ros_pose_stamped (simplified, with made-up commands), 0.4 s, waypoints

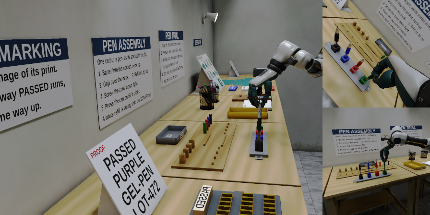R 385 -389 129, 1 0 -100, 78 -63 0, 0, tips 11 40 124, 24 53 124, 6 56 125, -10 41 58, -21 41 52. Base. Camera 1478 355 394, -62 -76 -20, -77 64 -5
pose: {position: {x: 0.3848, y: -0.3894, z: 0.1293}, orientation: {x: -0.902, y: -0.431, z: -0.004, w: 0.000}}
gripper: {position: 0.0000}
thumb: {thumb_x: 0.0111, thumb_y: 0.0400, thumb_z: 0.1236}
index: {index_x: 0.0236, index_y: 0.0527, index_z: 0.1242}
middle: {middle_x: 0.0057, middle_y: 0.0560, middle_z: 0.1252}
ring: {ring_x: -0.0096, ring_y: 0.0409, ring_z: 0.0577}
little: {little_x: -0.0215, little_y: 0.0409, little_z: 0.0522}
base: {forward: 0.0000, left: 0.0000, turn_left: 0.000}

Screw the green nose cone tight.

pose: {position: {x: 0.3868, y: -0.3893, z: 0.1297}, orientation: {x: -0.980, y: -0.197, z: 0.002, w: 0.001}}
thumb: {thumb_x: 0.0170, thumb_y: 0.0489, thumb_z: 0.1210}
index: {index_x: 0.0228, index_y: 0.0523, index_z: 0.1242}
middle: {middle_x: 0.0058, middle_y: 0.0502, middle_z: 0.1229}
ring: {ring_x: -0.0101, ring_y: 0.0422, ring_z: 0.0557}
little: {little_x: -0.0216, little_y: 0.0417, little_z: 0.0509}
base: {forward: -0.0002, left: -0.0003, turn_left: 0.001}
